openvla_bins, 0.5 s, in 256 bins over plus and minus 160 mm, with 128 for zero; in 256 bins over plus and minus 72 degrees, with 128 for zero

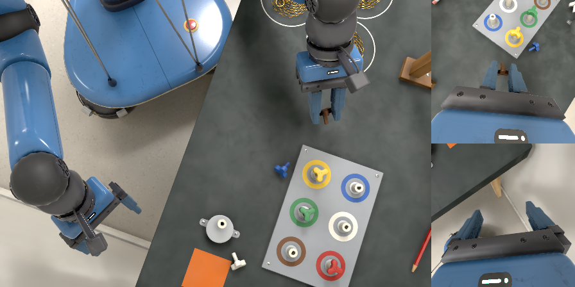R -189 154 790, 26 47 85, -68 71 -18, 94. L 194 -55 759, 13 69 71, -99 15 4, 27. Camera 1608, 1 -12 -99

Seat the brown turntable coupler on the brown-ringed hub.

128 128 128 128 128 128 255 113 181 114 154 169 182 65
